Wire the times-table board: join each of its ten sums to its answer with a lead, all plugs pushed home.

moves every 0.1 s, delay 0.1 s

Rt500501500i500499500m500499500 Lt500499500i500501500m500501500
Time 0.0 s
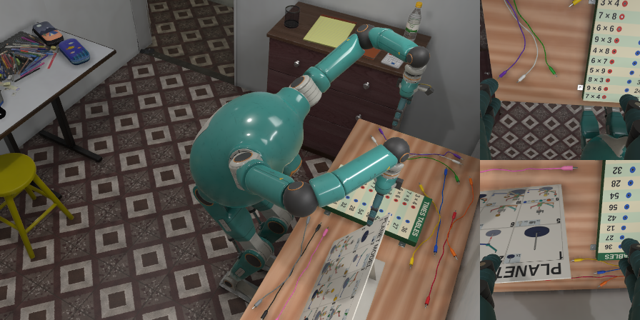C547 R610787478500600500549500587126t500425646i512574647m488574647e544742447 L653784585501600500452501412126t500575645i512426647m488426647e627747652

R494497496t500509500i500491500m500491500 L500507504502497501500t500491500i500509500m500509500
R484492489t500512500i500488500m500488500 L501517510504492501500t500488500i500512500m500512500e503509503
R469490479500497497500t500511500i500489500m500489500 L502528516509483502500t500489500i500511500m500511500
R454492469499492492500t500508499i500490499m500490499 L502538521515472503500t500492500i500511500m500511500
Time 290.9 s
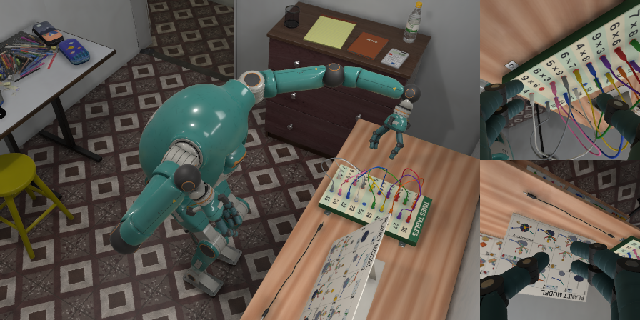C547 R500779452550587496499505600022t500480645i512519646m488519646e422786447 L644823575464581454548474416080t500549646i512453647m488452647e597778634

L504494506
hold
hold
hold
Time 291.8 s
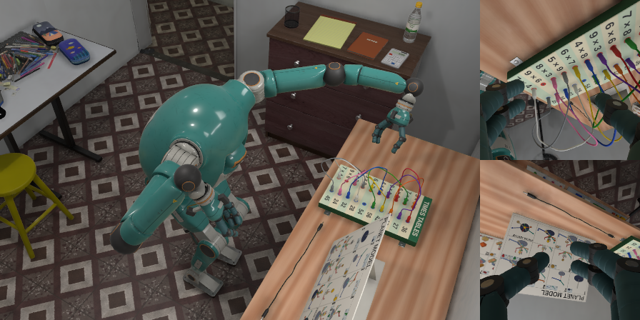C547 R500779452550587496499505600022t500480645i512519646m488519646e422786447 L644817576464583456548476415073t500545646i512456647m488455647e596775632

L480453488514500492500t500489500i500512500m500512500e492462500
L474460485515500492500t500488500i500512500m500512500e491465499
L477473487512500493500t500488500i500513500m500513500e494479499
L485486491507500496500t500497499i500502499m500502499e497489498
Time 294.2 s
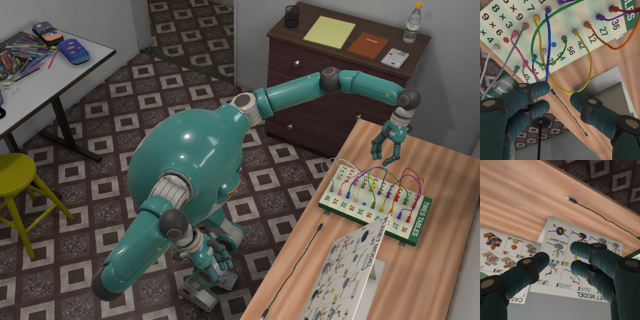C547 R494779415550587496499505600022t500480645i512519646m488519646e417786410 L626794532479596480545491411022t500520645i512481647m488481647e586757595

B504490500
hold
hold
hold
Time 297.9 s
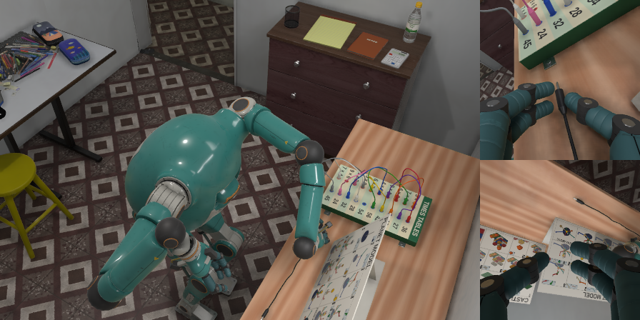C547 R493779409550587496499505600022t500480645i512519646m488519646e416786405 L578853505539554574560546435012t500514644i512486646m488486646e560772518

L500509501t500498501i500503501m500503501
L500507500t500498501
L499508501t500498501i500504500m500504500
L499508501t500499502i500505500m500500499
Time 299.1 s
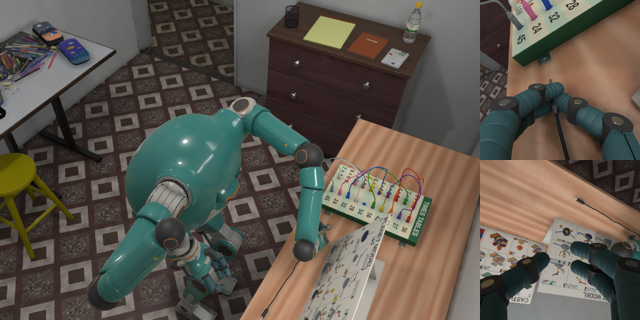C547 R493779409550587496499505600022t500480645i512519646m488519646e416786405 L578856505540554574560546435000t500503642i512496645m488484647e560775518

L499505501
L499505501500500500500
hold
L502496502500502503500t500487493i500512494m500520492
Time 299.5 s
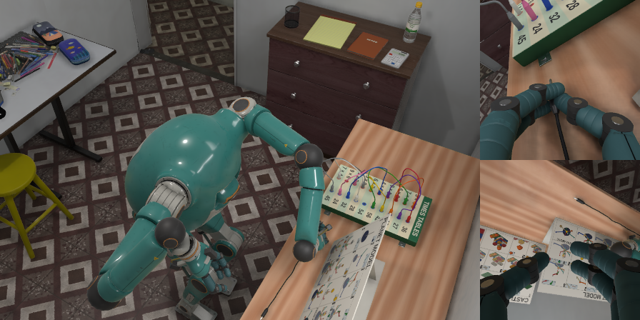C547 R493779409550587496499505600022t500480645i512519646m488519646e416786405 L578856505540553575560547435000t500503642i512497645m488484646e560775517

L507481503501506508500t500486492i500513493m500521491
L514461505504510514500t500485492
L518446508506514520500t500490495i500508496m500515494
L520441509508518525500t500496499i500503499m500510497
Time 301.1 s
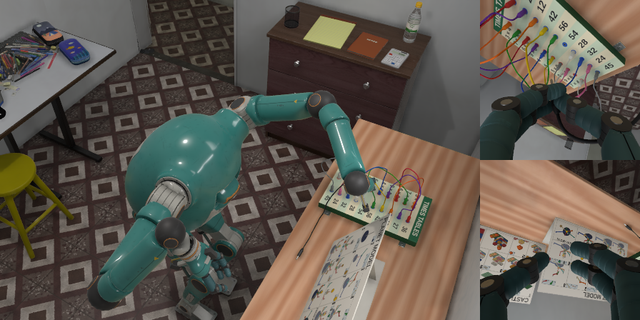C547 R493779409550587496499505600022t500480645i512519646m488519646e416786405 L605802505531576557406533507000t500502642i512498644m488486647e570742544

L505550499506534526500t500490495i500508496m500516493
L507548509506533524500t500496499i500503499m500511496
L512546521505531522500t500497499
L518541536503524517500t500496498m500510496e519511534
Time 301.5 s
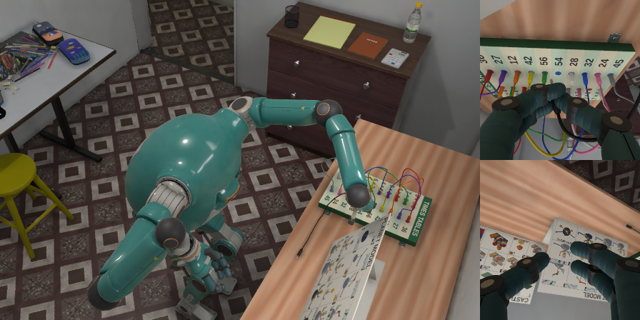C547 R493779409550587496499505600022t500480645i512519646m488519646e416786405 L609823507528581551416494554000t500503643i512498645m488486647e576753546

L524535550502515511500t500494497i500504498m500511496e519510544
L522525546501508505500t500492497i500505498m500512496e516511540
L515515532t500494497i500504498m500511496
L508506516t500492497i500505498
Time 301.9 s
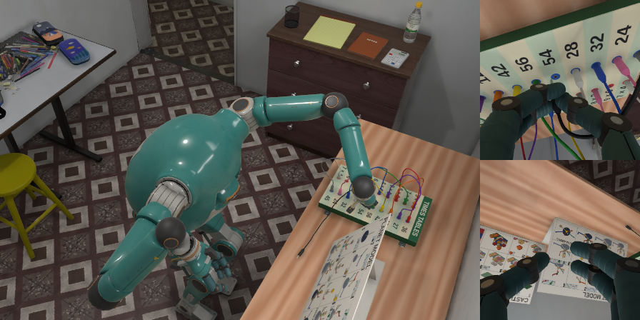C547 R493779410550587496499505600022t500480645i512519646m488519646e416786405 L618837525526584548431481570000t500504643i512498645m488486647e585759563

L503502506t500493497
hold
hold
L500503501501500502500
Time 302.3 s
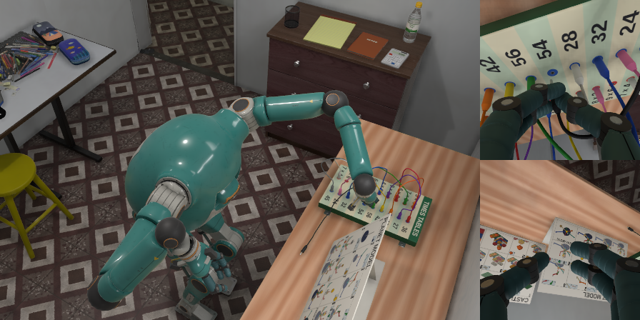C547 R493779409550587496499505600022t500480645i512519646m488519646e416786405 L619838528526583548431481570000t500503644i512498645m488486647e586759566

L500506501502500504500
L500507501
L500506502
L501506502
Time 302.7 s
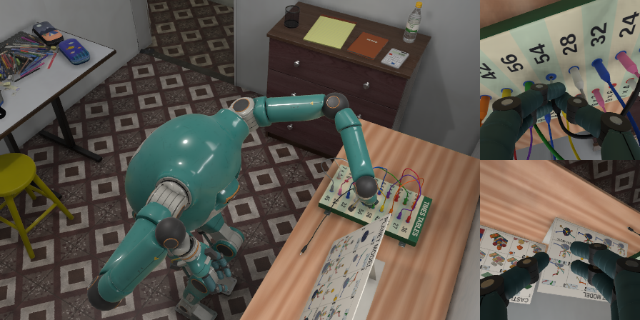C547 R493779409550587496499505600022t500480645i512519646m488519646e416786405 L619840528523583550432477569000t500503644i512498645m488486647e586761565

L502505502
L501505501
L500505500
hold
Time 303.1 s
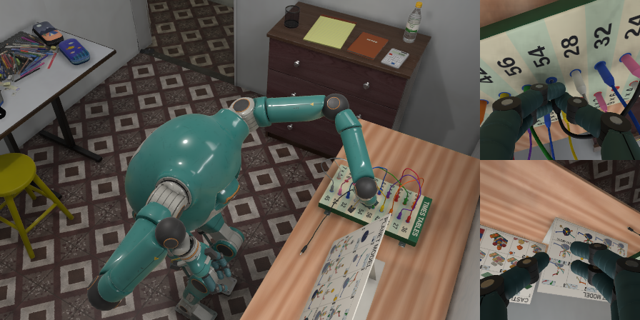C547 R493779409550587496499505600022t500480645i512519646m488519646e416786405 L620842529523583550432477569000t500503644i512498645m488486647e586762566

L500501500
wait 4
L500501501
hold
hold
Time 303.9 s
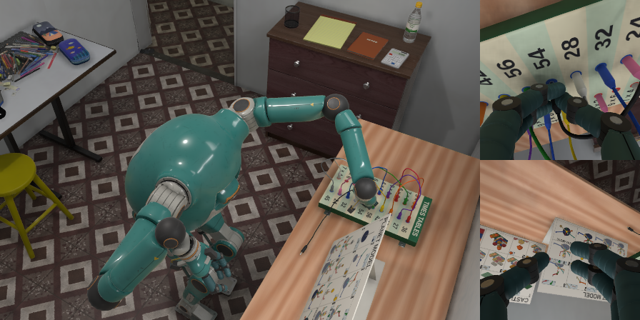C547 R493779409550587496499505600022t500480645i512519646m488519646e416786405 L620843529523583550432478569000t500503644i512498645m488486647e586763565

L500501500
hold
L500501500
L500504500500500501500
L500508500
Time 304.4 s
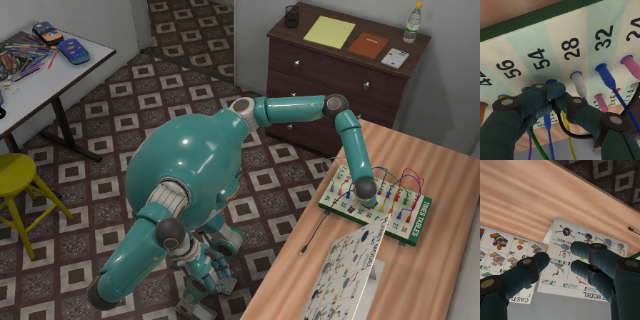C547 R493779409550587496499505600022t500480645i512519646m488519646e416786405 L620843529523583550432478569000t500503644i512498645m488486647e586763565

L500511501501500501500
L499513502t500491495i500507496m500513495
L499512503500500501500t500489494i500509496m500515494
L499512503t500487493i500510495m500516494
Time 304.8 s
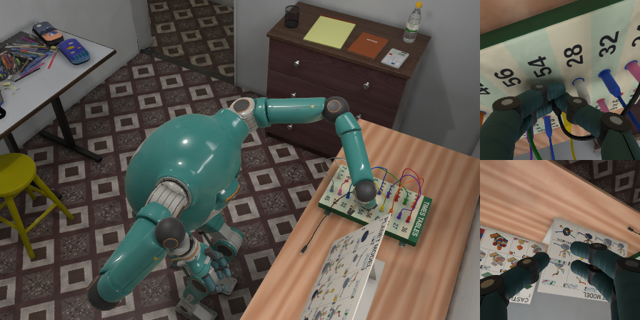C547 R493779409550587496499505600022t500480645i512519646m488519646e416786405 L620846529523583551432477569000t500503643i512498645m488486647e587765564

L499511503500500502500t500485492i500512494m500518493
Lt500483490i500513493m500520492
Lt500482490
Li500513493
Lt500483490
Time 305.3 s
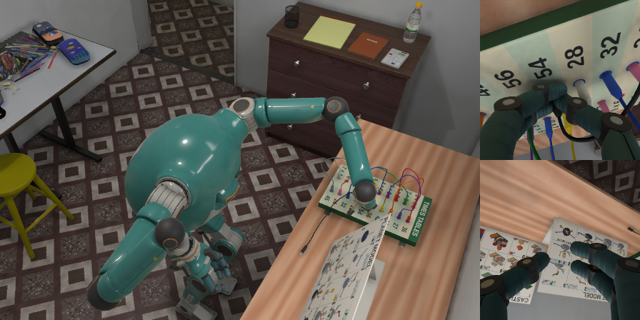C547 R493779409550587496499505600022t500480645i512519646m488519646e416786405 L620846529523583550432477569000t500502642i512499645m488486646e587765565

L499505502t500491494i500505496m500514494
L500500501500500501500t500506500i500492500m500503498
L500500500500500500500t500516503i500486502m500496500
Lt500518503i500484502m500495500
L499499499t500517504i500487502m500494501
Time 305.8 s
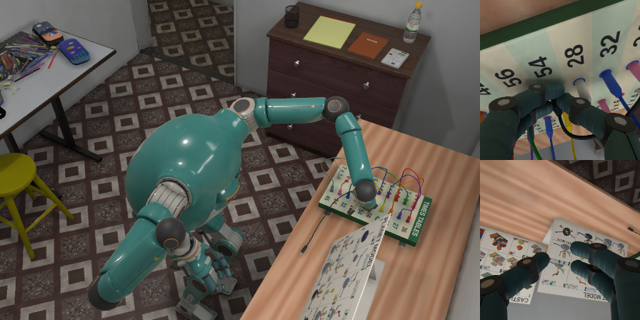C547 R493779409550587496499505600022t500480645i512519646m488519646e416786405 L620846529523583550432477570000t500507642i512494644m488486646e587765565

L499498498t500509502
L498496496t500508502i500494501m500499500
L495490492t500508502i500495501
L489472476i500498501
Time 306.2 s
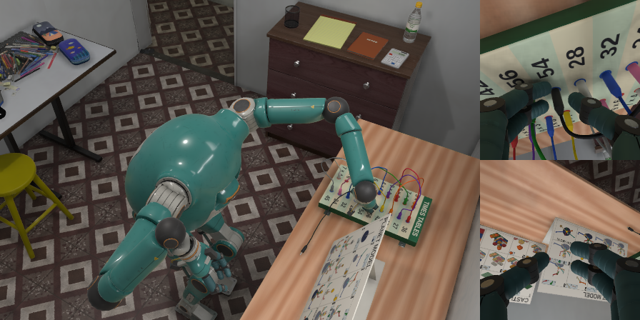C547 R493779409550587496499505600022t500480645i512519646m488519646e416786405 L619845528523583550432477570021t500519645i512482646m488480647e587764564

L483455461499497499500t500502500i500501500e487480473
L482450460493485494500t500497500i500501500e486477477
L485453467486472489500t500496499e488477489
L488457476483464487500
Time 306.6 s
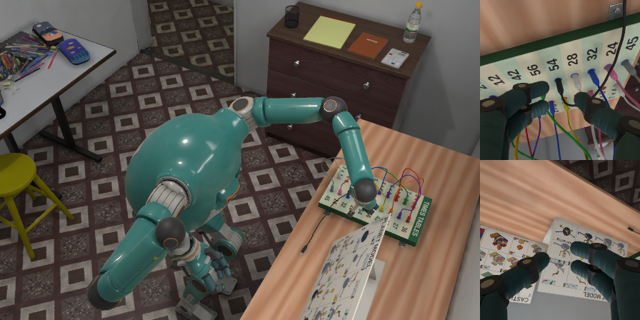C547 R493779409550587496499505600022t500480645i512519646m488519646e416786405 L613829514521585548425483563026t500524646i512480647m488481646e582757556

L490458481483461487500
L493460486484460489500t500499500
L495460490484459490500
L496461495485457492500
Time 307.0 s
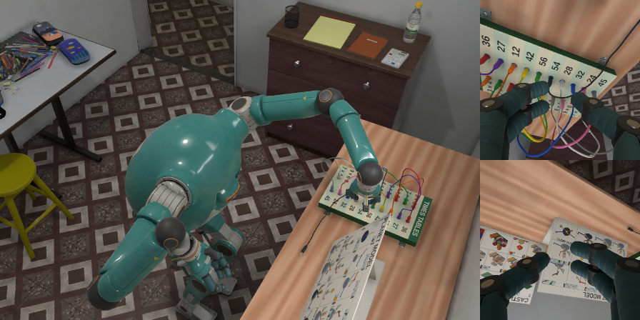C547 R493779409550587496499505600022t500480645i512519646m488519646e416786405 L608810505514593535401510513023t500521645i512480647m488481646e578748556

L495463498486456493500e493480512
L496464499487456495500e492480513
L495464499488456497500
L494466500489455499500
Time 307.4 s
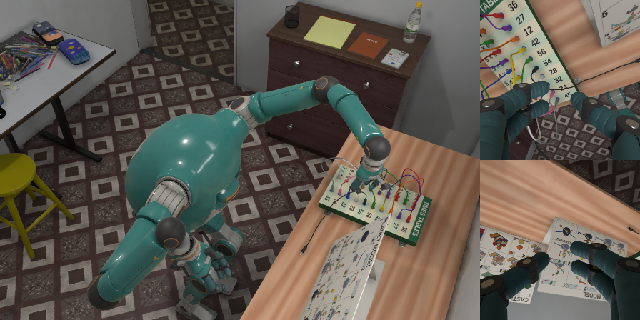C547 R493779410550587496499505600022t500480645i512519646m488519646e416786405 L606793503506598520417516447023t500520645i512480647m488481646e575740562

L491468499489455500500
L487470498490455502500
L483473497491455504500e490484513
L479477496493455506500
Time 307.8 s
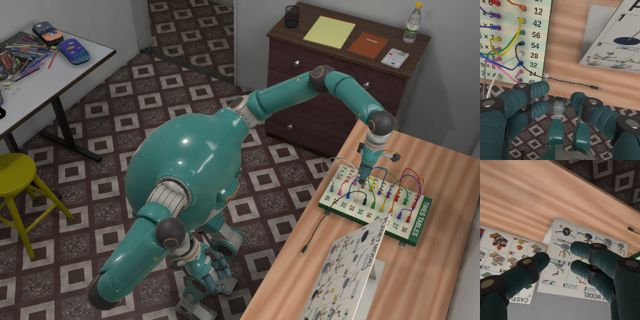C547 R493779410550587496499505600022t500480645i512519646m488519646e415786405 L601779502498600504470503405023t500520645i512480647m488481646e573734568

L475481495493455508500e498494517
L473488495494455509500e506504521
L472495495495455511500e511511522
L472503494496455514500e512515522
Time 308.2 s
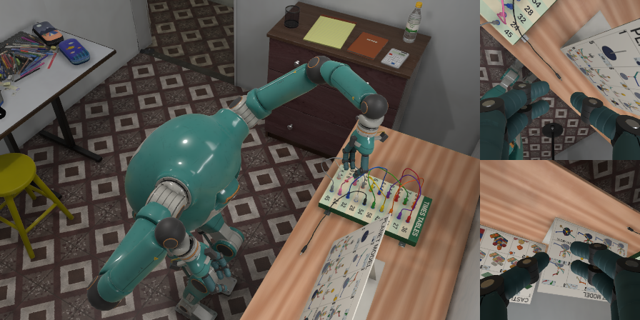C547 R493779409550587496499505600022t500480645i512519646m488519646e416786405 L591771500490599488537493408023t500520645i512480647m488481646e571731575

L472510494497455515500e509513522
L475518496498456517500e508513523
L479523497498457519500e508514524
L483527497499458521500
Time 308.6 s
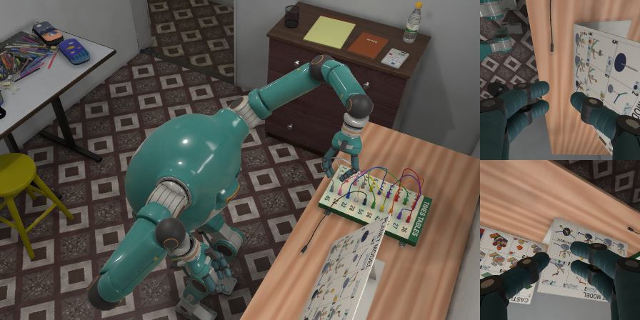C547 R493779409550587496499505600022t500480645i512519646m488519646e416786405 L578775497482595473588503452023t500520645i512480647m488481646e576736585

L486530497500459522500
L489533498501459524500
L492533499501460525500
L494535500502462527500e501510517
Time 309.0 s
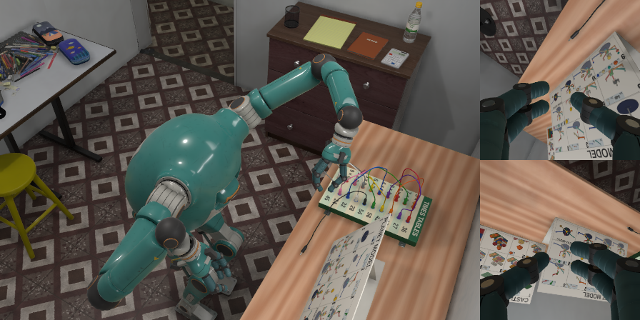C547 R493779409550587496499505600022t500480645i512519646m488519646e416786405 L572788495474587458594533512023t500520645i512480647m488481646e578742595

L495536500503463528500e502511514
L496537500504465529500e504514512
L497538500505466531500
L498540500505467532500
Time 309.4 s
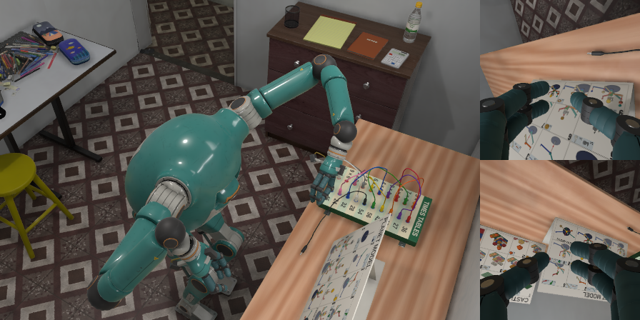C547 R493779409550587496499505600022t500480645i512519646m488519646e416786405 L569803495467577445552563557023t500520645i512480647m488481646e579747601

L498542500505469532500
L498544500506471533500e509522500
L498546500507472534500e510526498
L497552499506476531500
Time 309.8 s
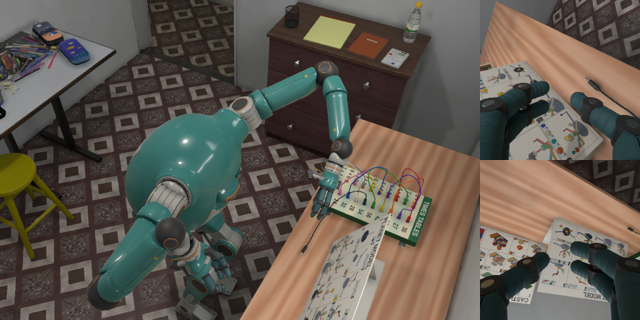C547 R493779410550587496499505600022t500480645i512519646m488519646e416786405 L568822495461564434486567573023t500520645i512480647m488481646e582756603

L497555498505481526500
L497543497503489516500
L498528497501496506500
L498514498
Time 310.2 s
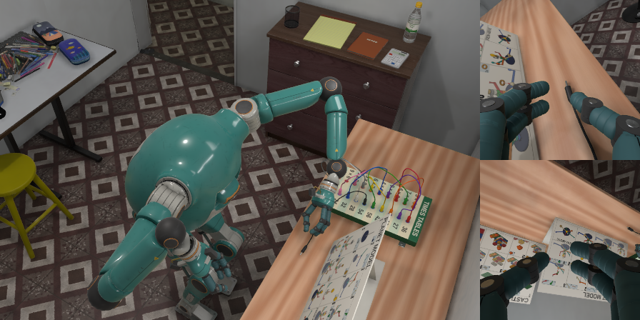C547 R493779410550587496499505600022t500480645i512519646m488519646e416786405 L566843494459554427443547567023t500520645i512480647m488481646e587772601

hold
hold
hold
hold
hold
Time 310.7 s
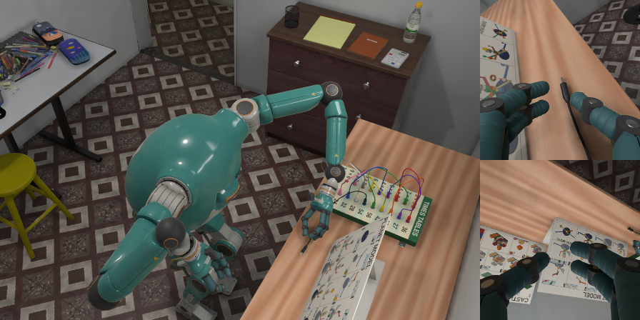C547 R493779409550587496499505600022t500480645i512519646m488519646e416786405 L566847493459554427442546567023t500520645i512480647m488481646e588775600

L501499500
hold
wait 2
L497505495t500498500i500502500
L493510490500501500500t500493498i500506498m500505499
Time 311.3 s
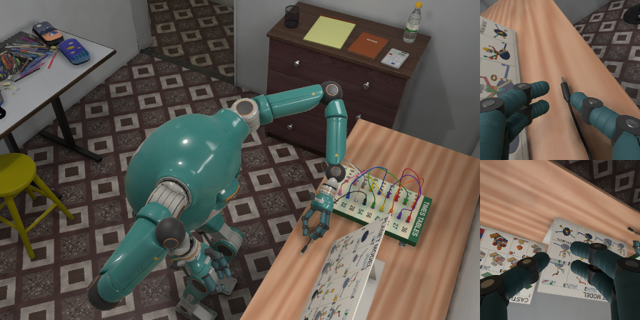C547 R493779409550587496499505600022t500480645i512519646m488519646e416786405 L566846493459554427442546567023t500520645i512480647m488481646e588775600

L493512489t500498500i500502500m500501500
L494511491500501499500t500493497i500506498m500506498
L495511494t500501501i500500501m500501501
L497511497500501500500t500498500i500502500m500502500
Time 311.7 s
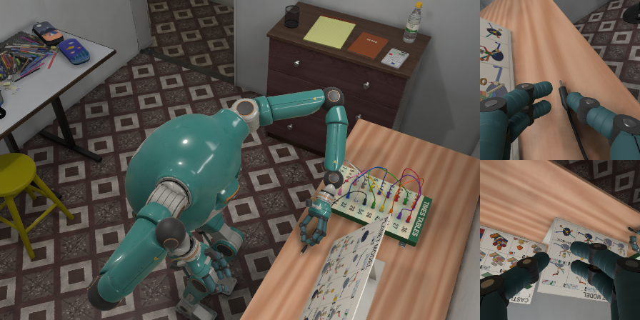C547 R493779409550587496499505600022t500480645i512519646m488519646e416786405 L563851489458554427443547568015t500516645i512484646m488483646e589778595

L499510498t500501502i500501501m500500501
L500509500t500497501i500504501m500504501
L500507500t500497500i500504500
L501507500t500497501i500505500m500505500
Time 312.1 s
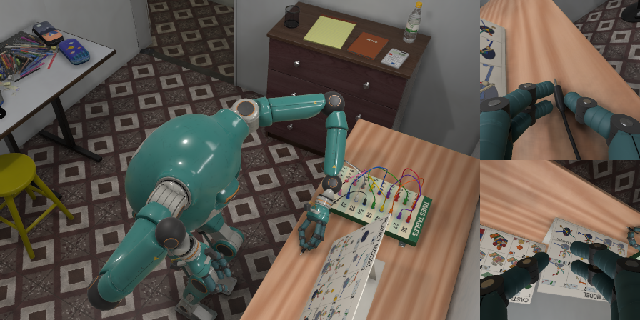C547 R493779410550587496499505600022t500480645i512519646m488519646e416786405 L562855488457554428444547568010t500512644i512486647m488485647e590782593

L502507500t500498502i500506500
Lt500504502m500501499
L502506500i500505500m500502499
L502506499t500498499i500504498m500509497
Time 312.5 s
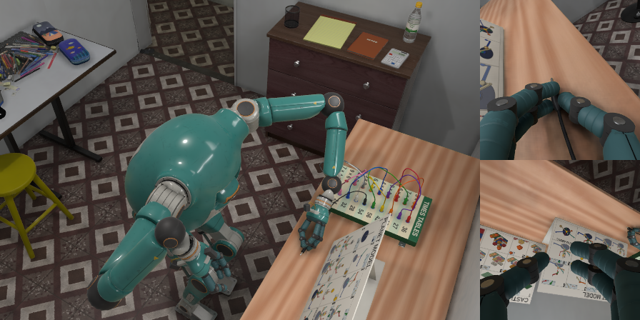C547 R493779410550587496499505600022t500480645i512519646m488519646e416786405 L562856488457553427444547568000t500506644i512492647m488486648e590782593

Lt500492497i500507496m500514495
Lt500487494i500510494m500517493
hold
hold
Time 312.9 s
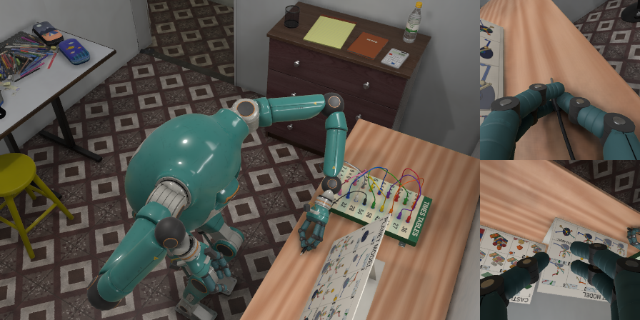C547 R493779410550587496499505600022t500480645i512519646m488519646e416786405 L562856488457553427444547568000t500505643i512497645m488486647e590783593

L501488501t500484491i500511494m500522490
L502469502500500499500t500483491m500523490
L502447504497504495500t500482490i500511494m500522490
L503434508496509489500t500487493i500507496m500517493
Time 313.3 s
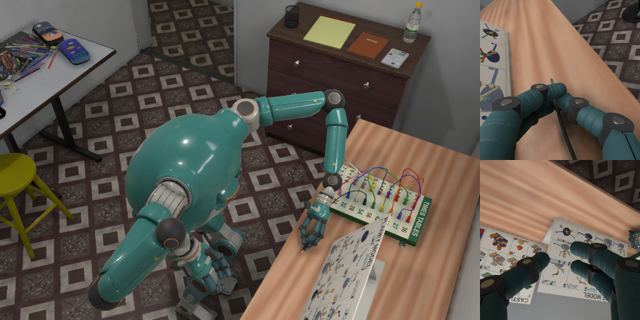C547 R493779409550587496499505600022t500480645i512519646m488519646e416786405 L562850488457554427444548568000t500504643i512499644m488487647e589777594

L506430511494512483500t500494497i500502499m500512495
L508432514492515479500
L512436520491518476500t500491495i500505497m500515494
L516442527491520474500t500488494i500507497m500516494
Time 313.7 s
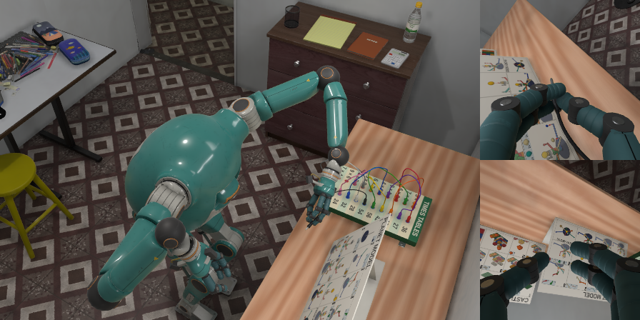C547 R493779409550587496499505600022t500480645i512519646m488519646e416786405 L565820493459557429470565570000t500505643i512498644m488487647e582757604

L522451535491521474500t500486492i500509495m500518492
L526460541491522474500t500484491i500510495m500520491
L529470546490523473500t500482489i500511494m500522490
L532479550490524473500
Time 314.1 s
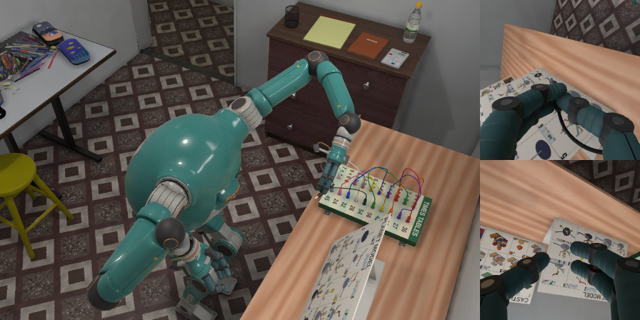C547 R493779409550587496499505600022t500480645i512519646m488519646e416786405 L574798508461564433520576562000t500505643i512499644m488487647e574753619

L533486552491525473500
L533491552492526473500
L533495552492526473500
L534499552492527474500
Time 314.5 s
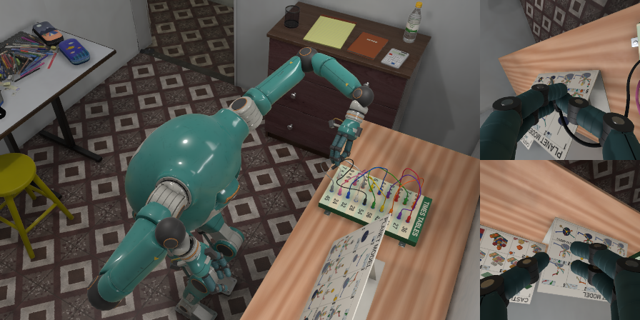C547 R493779410550587496499505600022t500480645i512519646m488519646e416786405 L589791531465570438568565534000t500504643i512499644m488487647e568757630

L534503553492527475500
L534506553492528475500
L534510554493528476500
L534515553494527477500
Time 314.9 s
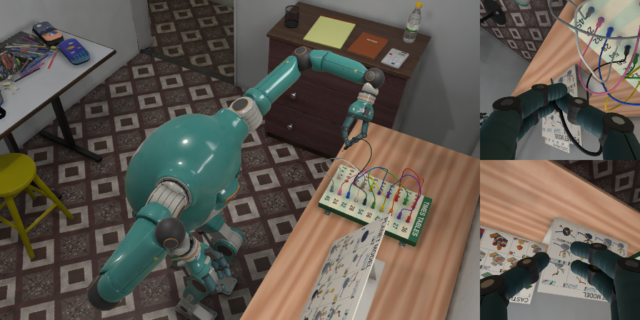C547 R493779409550587496499505600022t500480645i512519646m488519646e416786405 L604791554468575442594535493000t500504643i512499644m488487647e565760635

L534523551495526478500
L532531548495526479500e503501497
L526544540495525480500
L519555529496523482500
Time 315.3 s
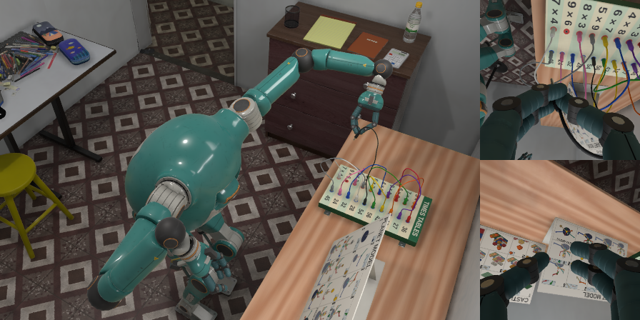C547 R493779410550587496499505600022t500480645i512519646m488519646e416786405 L618801577471580448589502454000t500504643i512499643m488487647e565762635

L507562506498518487500
L494560482499512491500
L483549460499506495500
L477536449
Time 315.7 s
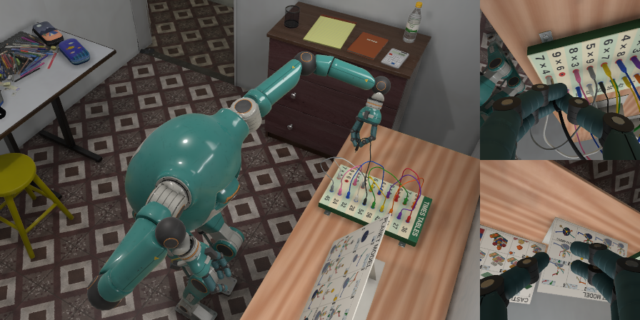C547 R493779410550587496499505600022t500480645i512519646m488519646e416786405 L623823582473583451572484433000t500504643i512499643m488487647e567765634

L480522458500500499500
L487511474
L494504488
L498501496t500487494i500506497m500517493
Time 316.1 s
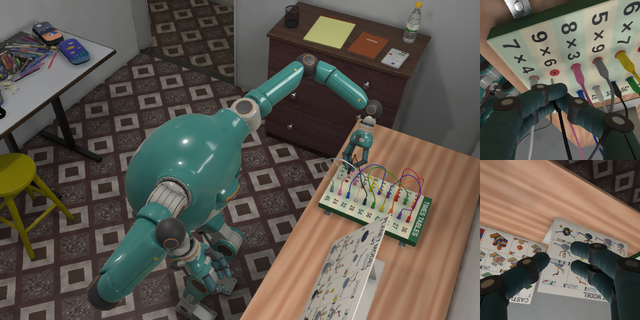C547 R493779409550587496499505600022t500480645i512519646m488519646e416786405 L614837564474584452569481430000t500504643i512499643m488487647e569766633

Lt500493497i500502499m500512495
Lt500494498i500501500m500511496
hold
L501502501499500499500i500502499
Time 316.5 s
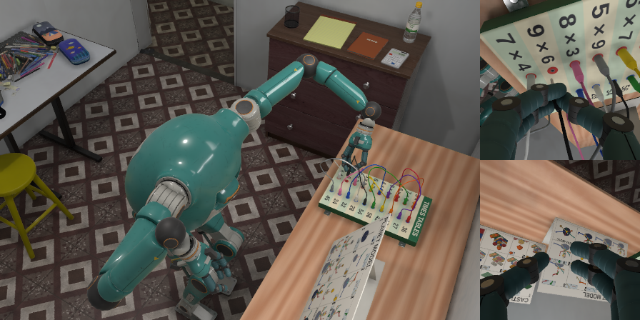C547 R493779409550587496499505600022t500480645i512519646m488519646e416786405 L613838563474584452569481430000t500505644i512498644m488487647e569767633

L502505502498500497500
L501507501498500497500
L500506500
L499505499499500500500
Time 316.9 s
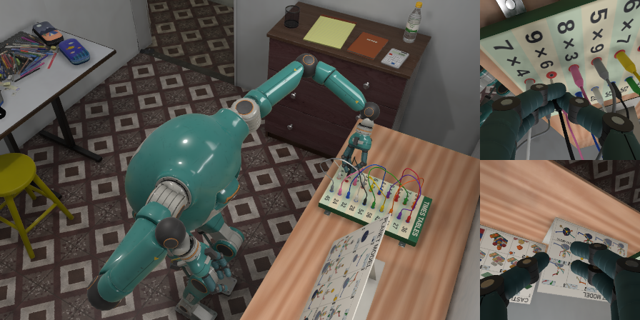C547 R493779410550587496499505600022t500480645i512519646m488519646e416786405 L614840563477583450569477431000t500505644i512498644m488487648e569767633

L499505498
L499506498
L500505499
L500503500
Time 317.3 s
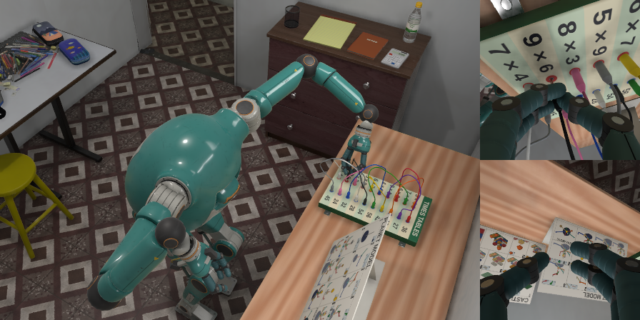C547 R493779409550587496499505600022t500480645i512519646m488519646e416786405 L613842562477583449569477431000t500505644i512498644m488487648e569767633

hold
L500501500
hold
hold
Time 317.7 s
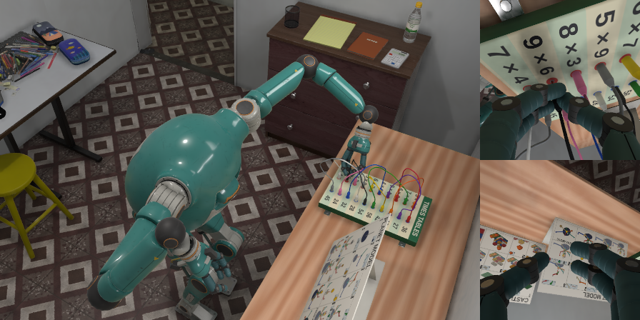C547 R493779409550587496499505600022t500480645i512519646m488519646e416786405 L613843562477583449569477431000t500505644i512498644m488487648e569768633

L500503500e501498498
L500507501e502498497
L500510501501500500500
L499513501502500500500t500490495i500504498m500514495
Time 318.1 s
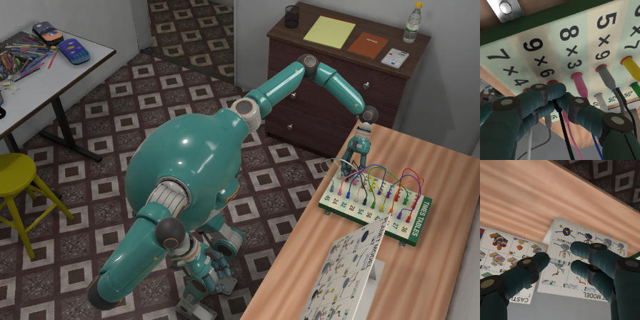C547 R493779409550587496499505600022t500480645i512519646m488519646e416786405 L613844562477583449569477431000t500505644i512498644m488487647e570767632

L498514502t500488494i500506497m500515494
L499512502502500501500t500486493i500508496m500517493
Lt500484491i500510495m500518492
Lt500482490i500511494m500519492
